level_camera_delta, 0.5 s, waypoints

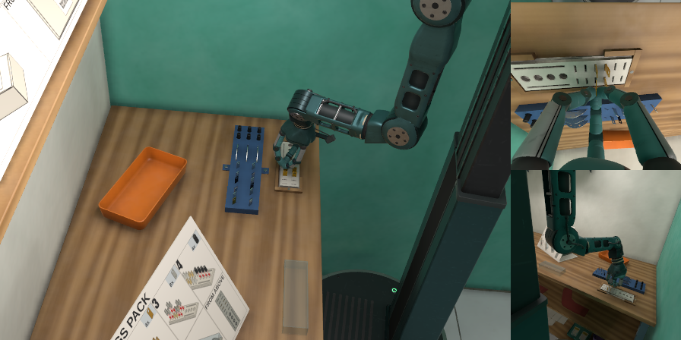R 160 1246 1304, -26 96 -9, -53 -22 -82, 0, tips 0 -7 152, 7 4 152, -5 3 152. Base. Camera 1292, 4 70 71, 100 -6 0

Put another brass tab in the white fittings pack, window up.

R499506500t500505498i495495497m503499498 B500500500
